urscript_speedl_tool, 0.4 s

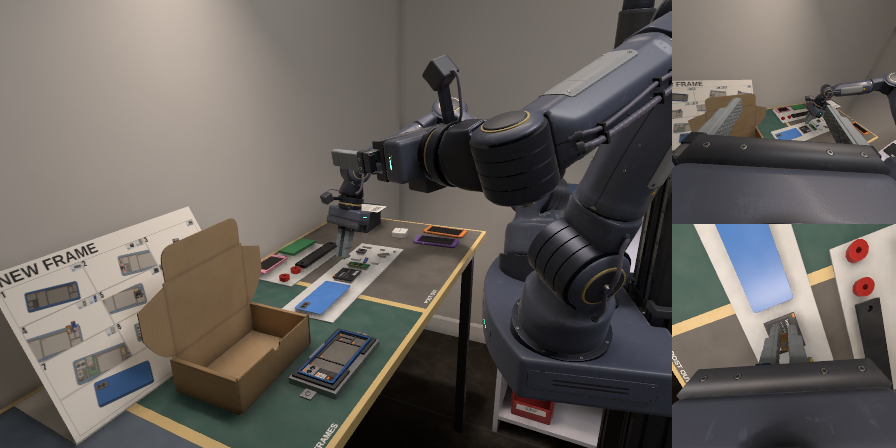R -1 465 1135, -19 96 -20, -72 0 69, 11. L 53 101 611, -49 7 87, 87 -10 49, 110. Camera 549, -1 32 95, 100 4 0

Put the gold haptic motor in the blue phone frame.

speedl(in_tool([0.177, -0.173, 0.034, -0.29, 0.01, 1.01]), a=5) # right
rq_move(237) # right
speedl(in_tool([0.000, -0.001, 0.000, 0.00, 0.00, 0.00]), a=5) # left
rq_move(0) # left
